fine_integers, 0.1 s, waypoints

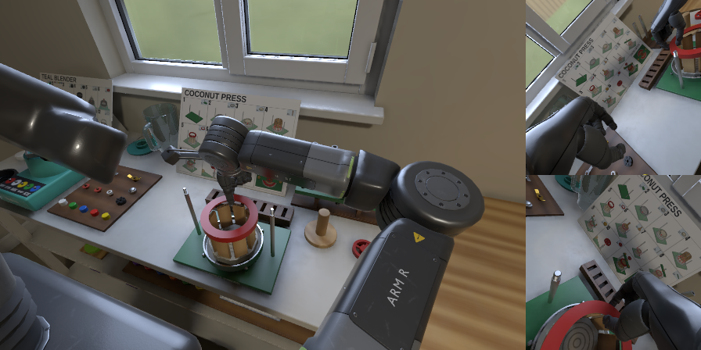R 477 13 871, -10 -3 -99, 91 39 -11, 5, tips 16 33 124, 16 60 125, 6 45 63, -10 43 56, -22 42 51. L 410 331 955, 0 0 -100, -91 42 0, 14, tips 15 -26 124, 15 -67 126, 7 -43 74, -10 -40 66, -22 -39 59. Base. Camera 112 -221 1288, 71 29 -64, 35 -94 -4
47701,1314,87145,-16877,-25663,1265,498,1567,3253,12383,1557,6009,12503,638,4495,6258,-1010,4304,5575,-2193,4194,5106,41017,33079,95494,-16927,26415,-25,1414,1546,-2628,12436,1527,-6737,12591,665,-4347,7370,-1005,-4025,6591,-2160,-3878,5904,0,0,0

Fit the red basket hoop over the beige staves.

47672,1345,86358,-16876,-25649,1282,0,1908,6030,11219,2058,3312,11291,634,4496,6249,-1022,4332,5551,-2137,4129,5118,40956,33131,95540,-16928,26412,-22,1476,1570,-2571,12433,1498,-6808,12590,656,-4368,7312,-1014,-4124,6536,-2079,-3838,5830,-31,22,1
